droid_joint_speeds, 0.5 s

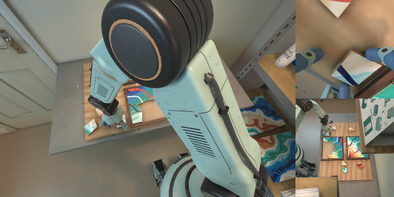R joints -42 30 119 -12 26 133, 297 287 30, 0 0 -100, 16 -99 0, 67, tips 0 -42 144, 36 21 144, -36 21 144. Torso joints 273. Base. Camera 37 195 685, 47 -11 -87, -23 -97 0

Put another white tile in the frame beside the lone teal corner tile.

[0.00, -0.01, 0.01, 0.00, 0.00, 0.00, 0.73, 0.000, 0.010, 0.000, -0.010, -0.006, 0.004, 0.010, -0.006, 0.004, 0.000, 0.000, 0.000, 0.000]
